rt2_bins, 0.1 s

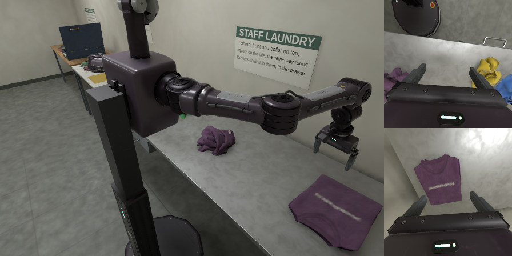R 482 -591 1132, 12 -2 -99, 14 99 0, 110. L 285 385 1012, 0 0 -100, 0 100 0, 110. Base. Camera -318 -756 1693, 52 66 -54, 77 -64 -4

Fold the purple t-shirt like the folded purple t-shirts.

0 126 141 124 128 129 129 77 128 128 128 128 128 128 0 128 128 128
